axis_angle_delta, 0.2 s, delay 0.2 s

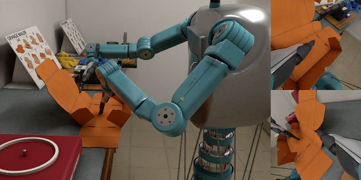R 529 -204 862, -69 54 -49, 72 56 -40, 30, tips 55 104 74, 27 144 96, 5 154 102. L 409 20 861, -64 -43 -63, -77 35 54, 30, tips 56 -104 74, 27 -145 96, 4 -153 102. Base. Camera 362 1126 1317, 0 -94 -33, -100 -1 4

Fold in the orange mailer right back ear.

right position: -2.0 -1.6 1.4; rotation: -0.01 0.06 1.00 7.2; thumb: 0.0 0.0 0.0; index: 0.0 -0.1 0.1; middle: 0.0 -0.1 0.1
left position: 0.0 0.5 -1.2; rotation: 0.41 0.88 0.24 5.6; gripper: 3.0; thumb: 0.0 0.0 0.0; index: 0.0 0.0 0.0; middle: -2.5 -0.1 -1.1
base: 0.0 0.0 0.0
